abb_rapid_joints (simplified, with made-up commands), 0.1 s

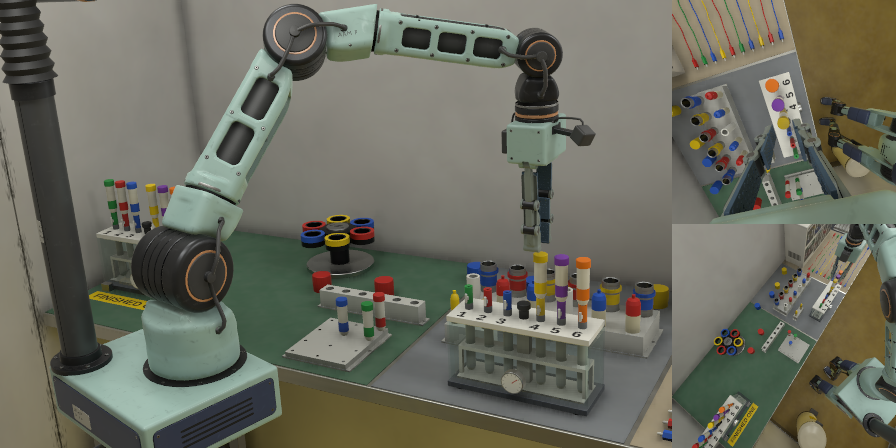R joints -5 36 -49 77 26 78 31, 524 -237 1140, 0 -1 -100, -96 -26 1, 32. Torso joints 408. Base. Camera -589 -1055 1640, 62 72 -32, 74 -67 -7
MoveAbsJ [-4.9,36.1,-48.7,77.2,26.4,78.4,31.2], v10, fine, tool0;
g_MoveTo 32.5;
Set_torso [408.3];
Set_base [0.0,0.0,0.0];

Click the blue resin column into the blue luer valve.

MoveAbsJ [-7.8,34.0,-49.3,78.9,25.2,78.6,33.1], v150, fine, tool0;
Set_base [0.1,0.1,0.0];
